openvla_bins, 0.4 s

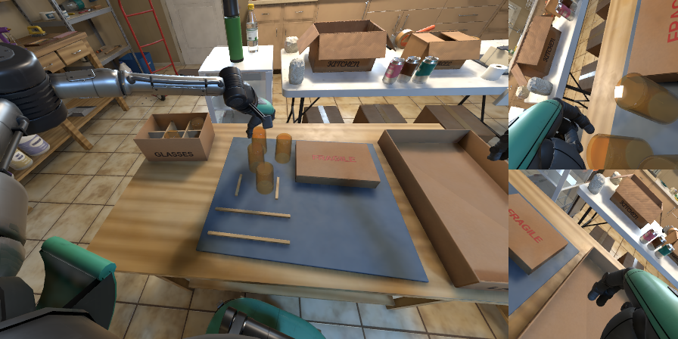R 467 0 321, 5 66 75, -4 -75 66, 60, tips 15 9 124, 23 84 125, 7 85 125, -10 40 66, -21 39 60. L 15 -131 603, -14 46 88, -76 52 -39, 40, tips 15 -9 125, 15 -84 125, 6 -43 74, -10 -40 66, -21 -39 60. Base. Head 20 40. Camera 474, -6 -65 -75

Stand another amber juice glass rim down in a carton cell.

128 128 128 128 128 128 160 128 128 128 128 128 128 128 128 128 128 128 128 128 128 128 128 130 131 128 128 128 99 128 126 128 128 130 128 128 128 128 128 128 128 128 128 128 128 128 128 128 128
